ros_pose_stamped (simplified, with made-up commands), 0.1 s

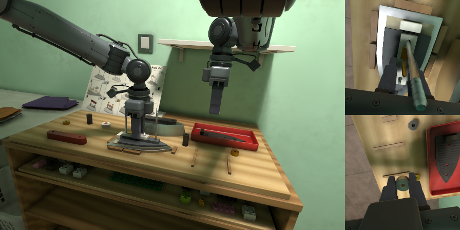R 334 -221 178, 0 -1 -100, 100 2 0, 24. L 317 18 61, 0 1 -100, 100 3 0, 23. Base. Camera -204 -221 321, 92 22 -31, 25 -97 7
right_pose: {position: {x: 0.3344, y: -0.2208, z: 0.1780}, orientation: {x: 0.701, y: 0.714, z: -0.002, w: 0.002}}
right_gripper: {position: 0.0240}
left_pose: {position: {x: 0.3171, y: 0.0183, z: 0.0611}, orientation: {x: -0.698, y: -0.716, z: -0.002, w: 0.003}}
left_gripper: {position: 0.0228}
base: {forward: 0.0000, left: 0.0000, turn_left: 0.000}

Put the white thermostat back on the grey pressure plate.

right_pose: {position: {x: 0.3346, y: -0.2208, z: 0.1783}, orientation: {x: 0.701, y: 0.714, z: -0.002, w: 0.002}}
right_gripper: {position: 0.0001}
left_pose: {position: {x: 0.3167, y: 0.0180, z: 0.0605}, orientation: {x: -0.698, y: -0.716, z: -0.002, w: 0.003}}
left_gripper: {position: 0.0347}
base: {forward: 0.0000, left: -0.0002, turn_left: 0.000}
